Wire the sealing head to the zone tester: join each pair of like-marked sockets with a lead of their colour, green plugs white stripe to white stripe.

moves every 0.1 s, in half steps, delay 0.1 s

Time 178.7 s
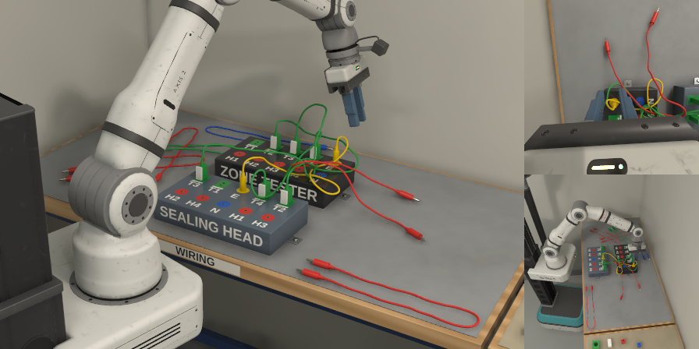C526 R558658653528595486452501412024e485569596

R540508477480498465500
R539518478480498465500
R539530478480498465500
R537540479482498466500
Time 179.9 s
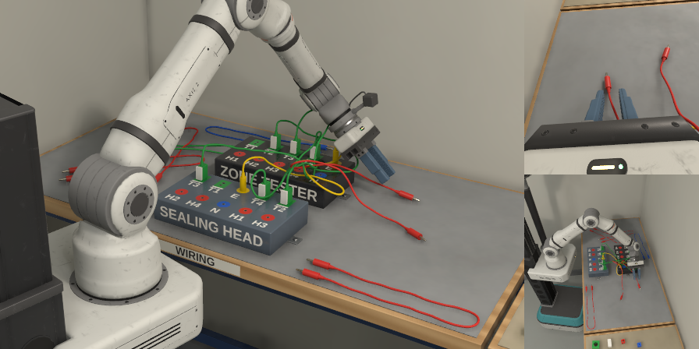C526 R574686644564570467453500412024e493584609

hold
hold
R524514494495490494500
R545524490494484492500
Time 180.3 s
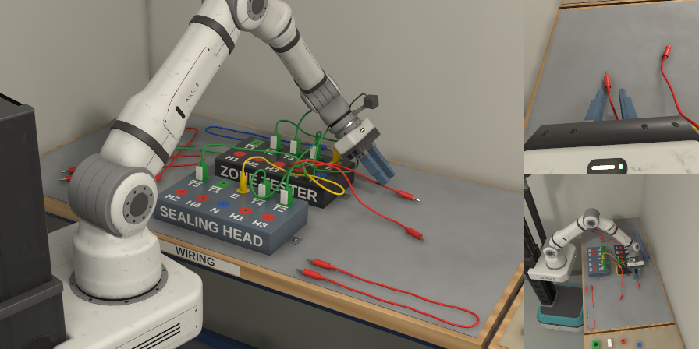C526 R575686644564570467454501411024e493584609

R549532485494488492500
R539526488
R523520490
R514516495
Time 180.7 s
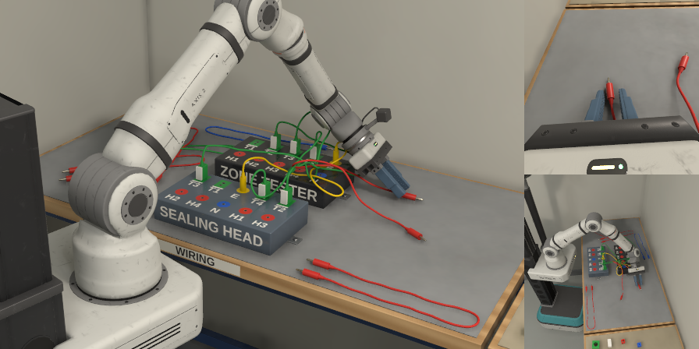C526 R583692641568567470460499408024e498588610

R506514498
R503510498
R502508499
hold
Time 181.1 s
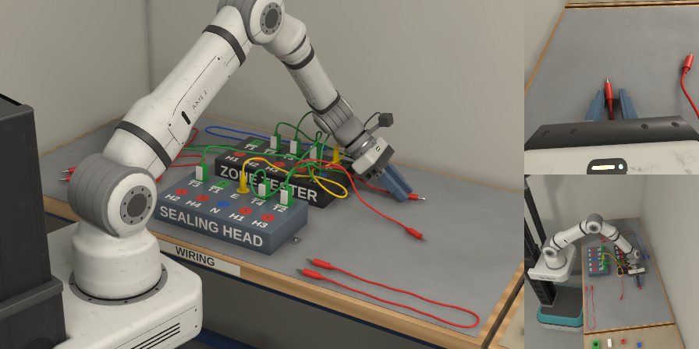C526 R584694641569566470460500408024e500590610

R502508499500500503476
hold
hold
R500508493498502501500
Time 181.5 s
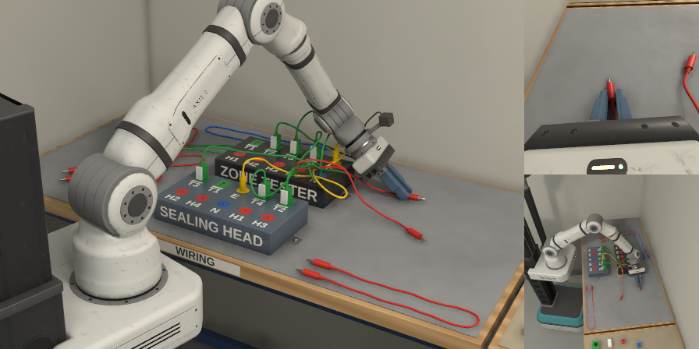C526 R585694641569566471461500408012e500590610

hold
hold
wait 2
R499492496
R499472496
